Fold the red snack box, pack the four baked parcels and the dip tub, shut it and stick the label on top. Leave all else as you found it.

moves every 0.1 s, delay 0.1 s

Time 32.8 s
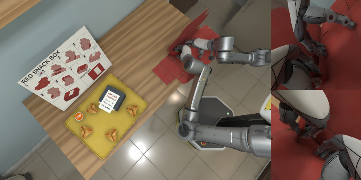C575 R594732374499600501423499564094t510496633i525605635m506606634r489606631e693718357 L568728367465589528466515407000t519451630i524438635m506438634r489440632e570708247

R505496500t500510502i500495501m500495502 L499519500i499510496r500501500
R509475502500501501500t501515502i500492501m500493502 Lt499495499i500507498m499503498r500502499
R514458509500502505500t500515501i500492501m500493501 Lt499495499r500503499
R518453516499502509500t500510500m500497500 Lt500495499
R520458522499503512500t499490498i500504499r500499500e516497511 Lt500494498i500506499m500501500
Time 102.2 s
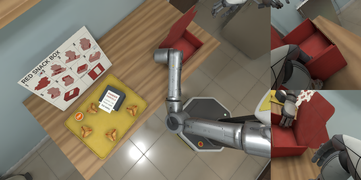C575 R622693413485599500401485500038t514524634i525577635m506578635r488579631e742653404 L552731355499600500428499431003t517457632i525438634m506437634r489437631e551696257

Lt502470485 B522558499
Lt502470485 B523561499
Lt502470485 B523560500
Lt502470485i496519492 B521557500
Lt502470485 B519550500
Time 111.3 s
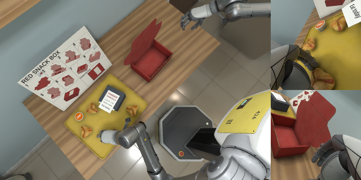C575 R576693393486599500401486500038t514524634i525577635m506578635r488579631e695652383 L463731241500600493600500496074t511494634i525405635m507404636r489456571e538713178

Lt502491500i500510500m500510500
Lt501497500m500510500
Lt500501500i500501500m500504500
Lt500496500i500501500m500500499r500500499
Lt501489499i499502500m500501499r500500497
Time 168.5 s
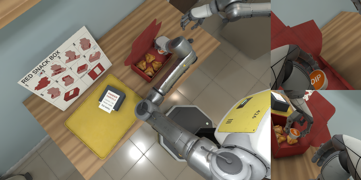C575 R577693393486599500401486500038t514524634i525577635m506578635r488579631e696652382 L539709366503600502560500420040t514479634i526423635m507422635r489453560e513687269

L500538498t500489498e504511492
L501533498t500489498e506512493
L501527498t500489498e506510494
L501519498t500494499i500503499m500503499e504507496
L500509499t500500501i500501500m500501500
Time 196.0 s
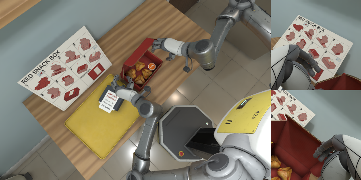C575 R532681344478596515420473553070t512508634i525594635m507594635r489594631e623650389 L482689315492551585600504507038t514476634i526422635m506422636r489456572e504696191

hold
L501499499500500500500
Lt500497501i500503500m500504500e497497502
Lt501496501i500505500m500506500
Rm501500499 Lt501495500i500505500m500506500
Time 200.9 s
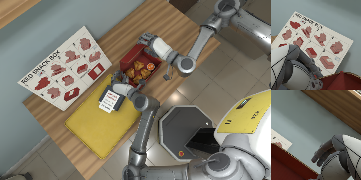C575 R508670349444567549449426543038t514524634i525578635m507578635r489578631e606650381 L478689320495555584600500506000t517458634i525444635m506443635r489453560e500693198

Lt499482493
Rt500501500i500499500m500498500r500499500 L502498500t499481493
Rt501504500i500495500m500495500r500495500 Lt499481493
Rm500495500 Lt499481493i499505498
Rt501504500i500495500m500495500r500495500 Lt499481493
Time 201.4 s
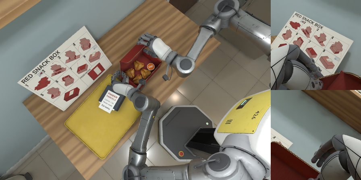C575 R508670349444567548449426543033t515526634i525575635m507575635r489575631e605651381 L478688320495555584600500506000t517458634i525444635m508444635r489453560e500693198

Rt500503500i500495500m500495500r500495500 Lt499481492
Rt500503500i500495500m500495500r500495500 Lt499481492
Rt500503500i500495500m500495500r500495500 Lt499481492
Rt501503500i500495500m500495500r500495500 Lt499481493
Rt501503500i500495500m500495500r500495500 Lt499481493
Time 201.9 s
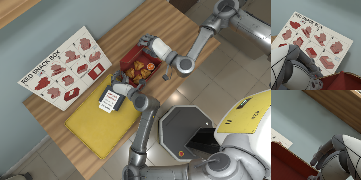C575 R508670349444567548449426543020t515531634i525567635m507567635r489568631e605651381 L478688320495555584600500506000t517458634i526444635m508444635r489453560e500693198

Rt501504500i500495500m500495500r500495500 Lt499481493
Ri500495500m500495500r500495500 Lt499481492i498504498
Rt501504501i500495500m500494500r500495500 Lt499481492
Rt501504501i500494500m500494500r500495500 Lt499481492m497511494
Rt501505500i500494500r500495500 Lt499482493i499505498
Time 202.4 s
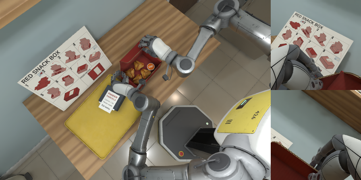C575 R508670349444567548449426543007t516536635i525560636m507558636r489560631e605651381 L478688320495555584600500506000t517458634i525443634m508443635r489453560e500693198

Rt501506500 Lt499482493
Rt501506499 Lt499482493
Rt501508498i499495498m500497499r500496500 Lt499482492
Rt501515494i498490496m499494497 Lt499482492
R502500500501500501500t502522491i497487494m499492496r500496498 Lt498482492
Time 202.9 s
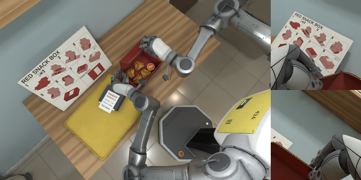C575 R508670349444567548449426543000t517540635i525555636m507556636r489555632e605651381 L478688320495555584600500506000t517458634i525444634m505443635r489453560e500693198

R505507498505500506500t502522491r500496498 Lt498481493
R508516495509500511500t502522491i497488495 Lt498481493
R508523494511500514500t502522492r500497499e500522492 Lt498481493
R506525497512500515500t502522492e498521491 Lt498481492
R502526500513500516500t502522492e499525489 Lt498481492
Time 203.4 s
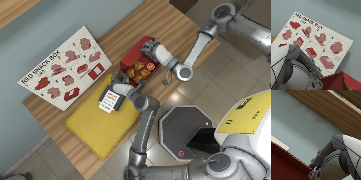C575 R509676347435551556461414533000t517540635i525555636m506555635r489553631e606657379 L479688320495555584600500506000t517458634i525444634m505443635r489453560e500693198

R499526502513500515500t502523491e503533486 Lt498481492
R495526506512500514500t502523491e503532485 Lt497482492
R492526509511500513500t502524491e501529484 Lt497482493
R489523512509500510500t502524491e501525485 Lt497482493
R487520514506500507500t502525490 Lt497482493m500510495
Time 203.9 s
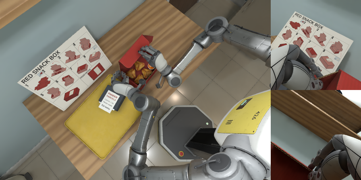C575 R507685349425516564488401510003t516537635i525556636m506558636r489554632e605671372 L479688320495554584600500506000t517458633i525443635m505444634r489453560e500694198

R490514511502500503500t503525490 Lt497482493m500509495
Rt502521492i497488495m500491496r500499499 Lt497482493
R501504501t501508498i499495498m500496498r500501500 Lt497482493
R504503498t500499500i500499500m500499499 Lt496482493
R505502497i500499499m499499499r500501500 Lt496482493
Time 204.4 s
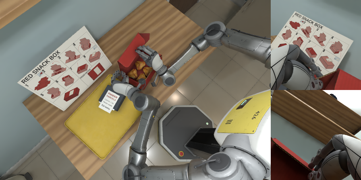C575 R504688352424509564494400506007t516537635i526559637m507561638r489553631e605675369 L479689320495555584600500506000t517458634i525442635m505445634r489453560e500694198

R505500497t500499500i499498499m499500499r500501500 Lt496482493
R505498496t500499500i500501500r500502500 Lt496481493
R507497495i500501500m500501500 Lt496481493
R519491485498500497500t500497499i500507500m500504500r500504500e514509503 Lt496481493
R532484476495500493500t499495499i500510497m500507499r500509500e526516504 Lt496482493
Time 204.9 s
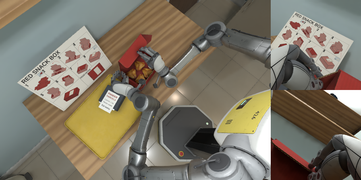C575 R506688350424511565492401507010t516535635i526560637m506561637r489556631e606676369 L478688320495555584600500506000t517458634i525443635m505444634r489453560e500693198

R539482481490498493500t499493499i500515495m500509499r500513501e536518508 Lt495482492
R539484496485497494500t499493499i500517497m500509499r500515500e538509513 Lt495482492
R533489510483495495500t499492500i499511501m500509500r500514500e538499518 Lt495482492
R528493519482495496500i499503502m500507500e539491521 Lt495482492i499505498
R525496523482495497500t500498500i499498501e540487522 Lt495481492
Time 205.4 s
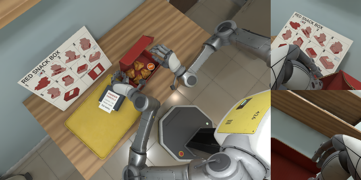C575 R524682346424534555479407529037t514524634i525580635m506575636r489576631e623681375 L479688320495554584600500506000t517458633i525443635m505444634r489453560e500693198

R525495524482494497500e542484521 Lt495482492
R525495524482494497500e544481520 Lt495482493
R525495524481495497500e545479518 Lt494482493
R525496524481495497500e545475516 Lt494482493
R524496523482495497500e545472514 Lt494481492
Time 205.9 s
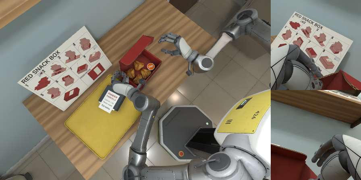C575 R536681358422554532469423556038t514524634i525578635m506578635r489578631e645672385 L479688320495555584600500506000t517458633i525443634m505444634r489453560e500693198

R520496522482496498500e541472511 Lt494481492
R516497520481497498500 Lt494481492
R511499518480499499500 Lt494482492
R506499516481501500500 Lt493482492
R501499514481503502500 Lt493482493
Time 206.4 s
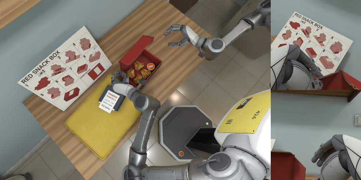C575 R544681367423563507464447577038t514524634i525578635m506578635r489578631e665659390 L479688320495555584600500506000t517458633i525443634m505444634r489453560e500693198

R496500511481505502500e501498501 Lt493482493i499504499
R492502509482507503500e492503500 Lt493481493
R489502507483508503500 Lt493481493
R488502506483508503500 Lt493481492
R488502505483508503500 Lt493482492
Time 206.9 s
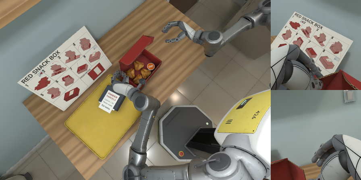C575 R540682372420559494474474593038t514524634i525578635m506578635r489578631e666659390 L479688320495555584600500506000t517458633i525443635m505444634r489453560e500693198

R487502505483509503500 Lt493482492
R488502504483508503500e486521493 Lt493482493
R492501503489506502500e491520493 Lt493482493
Lt493482493
Lt493481493
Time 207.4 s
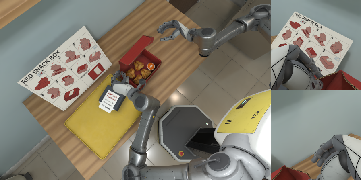C575 R534683375416554489487499599038t514524634i525578635m506578635r489578631e660667388 L479688320495555584600500506000t517458633i525443635m505444634r489453560e500694198

Lt493481493
Lt493481493
Lt493482492
R500499499 Lt493482492
R500498498 Lt493482492
Lt493482493
Lt493482493
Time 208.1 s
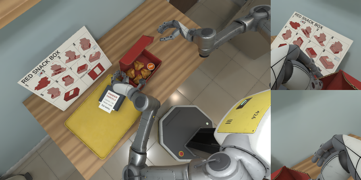C575 R534683375416554490487498599038t514524634i525578635m506578635r489578631e659667387 L479688320495555584600500506000t517458633i525443635m505444634r489453560e500694198

Lt493482493
Lt493482493
R496502499 Lt493482493
R485507499499499500500 Lt493482493
R476512500499498500500 Lt493482493m501509496
R472513501 Lt493482493
R478510500500499499500e479504498 Lt493481493i500505498
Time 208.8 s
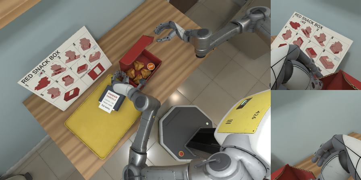C575 R528685374416554488486499599038t514524634i525578635m506578635r489578631e655670386 L479688320495555584600500506000t517458633i525443635m506444634r489453560e500694198

R489505499 Lt493481493
Lt493481492
Lt493481492i499504498
Rt501503500i500498500m500497500r500497500 Lt493481492
Rt501505500i500496500m500495500r500495500 Lt493481492
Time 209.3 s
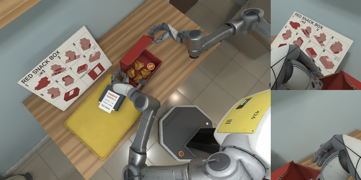C575 R522688375417554488485499599038t514524634i525578635m506578635r489578631e649671386 L479688320495555584600500506000t517458634i526444635m508444635r489453560e500694198

Rt501505500m500495500r500495500 Lt493482492
Rt501504500i500496500m500495500r500495500 Lt493482492
Rt501503500i500496500m500495500r500495500 Lt493481493
Rt500503500i500496500m500495500r500495500 Lt493481493
Rt501503500i500496500m500495500r500495500 Lt493481493
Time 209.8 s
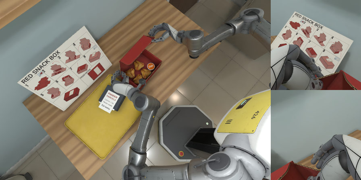C575 R522688375417554488485499599025t515530634i525572635m506570636r489570631e649671386 L479688320495555584600500506000t517458633i526444634m508444635r489453560e500694198

Rt501503500i500496500m500495500r500495500 Lt493481492
Rt501503500i500496500m500495500r500495500 Lt493481492i499504499m498510495
Rt501504500i500496500m500494499r500495500 Lt493481492
Ri500496500m500494499r500495500 Lt493482493
Rt501504500i500496500m500495500r500495500 Lt493482492
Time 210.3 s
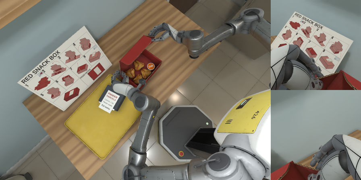C575 R522688375417554488485499599013t516535634i525566635m506562635r489562632e649671386 L479688320495555584600500506000t517458634i526443635m507444635r489453560e500694198

Rt501504500i500496500m500496500r500494500 Lt493482492
Ri500496500m500496500 Lt493482492
Rt501504500i500495500 Lt493481493
Rt500499500i500495500m500501500 Lt493481493
Rt500501500m500499500 Lt493481493
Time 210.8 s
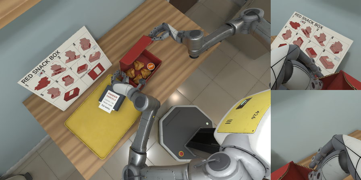C575 R522688375417554488485499599003t517539634i525559635m506556636r489556632e649671386 L479688320495555584600500506000t517458633i526444635m507444635r489453560e500694198

Rt501508498i499498499m500497499r500496499 Lt493481492
Rt502516495i499494497m500495498 Lt493481492
Rt502522491i498491495m500494496r500496498 Lt493482492
R500499496500503500500t502521492r500496498 L503499501500496500500t493482492
R499498489499510500500t502521492m500493497 L508500503500489500500t493482492e507512523
R499499482499517500500t502520492e468530479 L514500505501484500500t493482492
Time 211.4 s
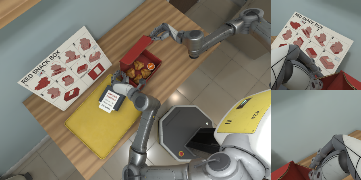C575 R522688374417554489486499599000t517541634i524556634m507555635r489554631e649672386 L479688320493555584600500508000t517458633i526444635m507444635r489453560e500694199

R498500477500519501500t502520492i499491496e462543468 L520501506501481500500t493482493
R500503474501518502500t501520492i499490496e465546461 L524503505502483501500t493482493
R503506473502514503500t501520493r500499500e475543460 L527506503503487503500t493482493i498505498
R506510474503509505500t501520492r500499500e488539462 L526510500504491504500t493481493m499509495
R509515477504505506500t501520492i498490496e503535467 L523514495504495505500t493480492
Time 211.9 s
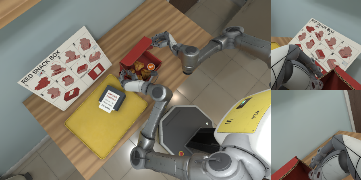C575 R522689365416553513515499599000t517541634i525557635m507556636r489551630e634690371 L487690322469552580594501535000t517459634i526442635m507444635r489453560e510704216

R511518481504501506500t502520492m498491496e514531471 L521517493504499505500t493480492
R512520483504499505500t502520492r500499500e520525476 L519519492504501505500t493480492
R512522485505499505500t502520492m499491495 L517521492504502505500t493480492
R510524487505498505500t502520492 L514523492504502505500t493480492
R509526490504497505500t502520492r500499500e524515484 L512525493504503505500t493480492e507503478
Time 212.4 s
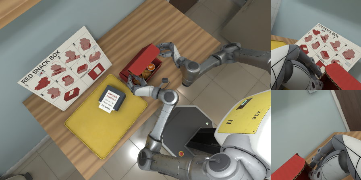C575 R529697357412542523522492597000t517541634i525559635m506556636r489550630e640705357 L495697317459542581591508541002t517459634i526440636m507443635r489453560e518710210

R508527492504495504500t502520492e528516481 L510525494504505505500t493480492i498510496e503499477
R506523494504495503500t502520492e524512484 L507522495502506504500t493480492i498509497e500497480
R502514496t502520492r500499499 Lt493480492
R499506498t502520492 Lt493480492i498510496
Rt502520492 L502502502t493480492i498511496
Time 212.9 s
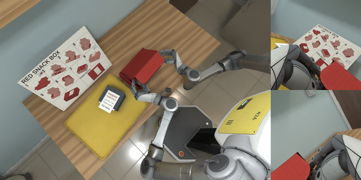C575 R533706354408533523519486597001t517541634i526559635m507557636r489549630e651711350 L499707314459533585591513538002t517459634i526439636m507443635r489453560e520711201

Rt502521492 Lt494480492i498509497
R499502499t501512496i498494498m499495497 Lt494480492
R499501499t500501500i500499500m500499500 Lt494481492
Rt500499500i500501500m500501500r500501500 Lt494481492i497511496
R500500499 Lt494481492
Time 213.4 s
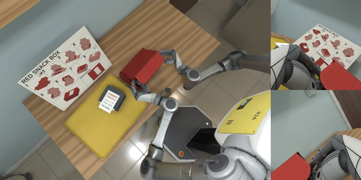C575 R533707354408533522518487597003t517539635i525560636m507557636r489548629e652711350 L499707314460534585592513538002t517459634i527439636m507444635r489453560e520711200

R500499499t500500499i500500499m500502500r500502500 L503500501500501500500t494480493
R501498499t500499500i500500499r500502500 Lt494480493i498509497
R501498499t499496500i500503500m500505500r500505500 Lt494480492
R501498499t499492500i500507500m500510500r500509500 L502501501t494480492
R506498495t500498500i499502500m500506500r500508501 Lt494481492
